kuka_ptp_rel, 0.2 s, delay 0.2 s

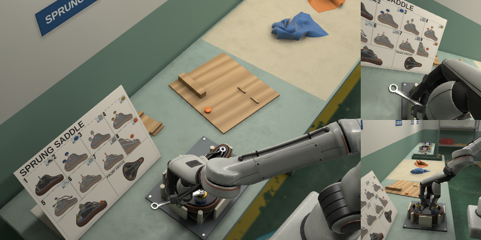R joints -52 -12 123 -57 66 78, 424 294 143, 4 15 -99, 93 -37 -2, 7, tips 22 50 177, 34 78 178, 9 79 177, -14 61 79, -31 60 72. Torso joints 371. Base. Camera -19 734 1256, 44 -45 -77, -72 -70 -1

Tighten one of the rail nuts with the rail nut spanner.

GRIP(0.0)
SET_thumb({thumb_x -1.4, thumb_y -0.6, thumb_z 0.1})
SET_index({index_x 0.4, index_y 0.7, index_z 0.9})
